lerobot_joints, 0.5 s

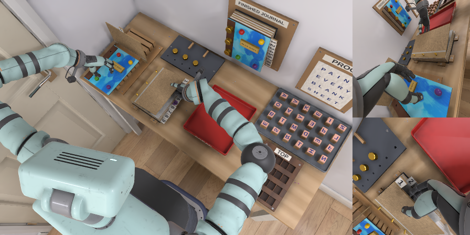R joints 86 24 -79 77 -99 53 -35, 512 155 80, 7 96 -28, -2 -28 -96, 20, tips 12 24 104, 20 56 105, 5 56 105. L joints 33 114 -47 113 138 -34 -29, 414 422 119, 0 0 -100, -83 55 0, 38, tips 12 -14 104, 20 -65 106, 5 -65 105. Torso joints 243. Base. Camera 163 -223 1029, 24 29 -92, 54 -83 -12
{"right_j1.pos": 86.3, "right_j2.pos": 23.6, "right_j3.pos": -79.1, "right_j4.pos": 77.3, "right_j5.pos": -98.9, "right_j6.pos": 53.0, "right_j7.pos": -34.7, "right_grip.pos": 24, "right_thumb_x.pos": 12.5, "right_thumb_y.pos": 23.6, "right_thumb_z.pos": 104.2, "right_index_x.pos": 20.0, "right_index_y.pos": 55.8, "right_index_z.pos": 105.2, "right_middle_x.pos": 5.5, "right_middle_y.pos": 55.9, "right_middle_z.pos": 105.3, "left_j1.pos": 32.9, "left_j2.pos": 114.4, "left_j3.pos": -47.2, "left_j4.pos": 113.2, "left_j5.pos": 138.5, "left_j6.pos": -34.3, "left_j7.pos": -28.6, "left_grip.pos": 47, "left_thumb_x.pos": 12.2, "left_thumb_y.pos": -14.2, "left_thumb_z.pos": 104.5, "left_index_x.pos": 20.3, "left_index_y.pos": -64.6, "left_index_z.pos": 105.5, "left_middle_x.pos": 5.4, "left_middle_y.pos": -64.6, "left_middle_z.pos": 105.3, "t1.pos": 243.2, "forward.pos": 0.0, "left.pos": 0.0, "turn_left.pos": 0.0}

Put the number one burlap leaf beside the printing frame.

{"right_j1.pos": 82.0, "right_j2.pos": 27.0, "right_j3.pos": -79.2, "right_j4.pos": 87.9, "right_j5.pos": -104.5, "right_j6.pos": 45.9, "right_j7.pos": -25.3, "right_grip.pos": 11, "right_thumb_x.pos": 12.5, "right_thumb_y.pos": 28.6, "right_thumb_z.pos": 104.2, "right_index_x.pos": 20.1, "right_index_y.pos": 49.6, "right_index_z.pos": 105.4, "right_middle_x.pos": 5.5, "right_middle_y.pos": 49.6, "right_middle_z.pos": 105.4, "left_j1.pos": 32.8, "left_j2.pos": 114.3, "left_j3.pos": -47.2, "left_j4.pos": 113.1, "left_j5.pos": 138.4, "left_j6.pos": -34.3, "left_j7.pos": -28.5, "left_grip.pos": 47, "left_thumb_x.pos": 12.4, "left_thumb_y.pos": -13.9, "left_thumb_z.pos": 104.5, "left_index_x.pos": 20.3, "left_index_y.pos": -64.1, "left_index_z.pos": 105.5, "left_middle_x.pos": 5.3, "left_middle_y.pos": -64.2, "left_middle_z.pos": 105.2, "t1.pos": 243.3, "forward.pos": 0.0, "left.pos": 0.0, "turn_left.pos": 0.0}
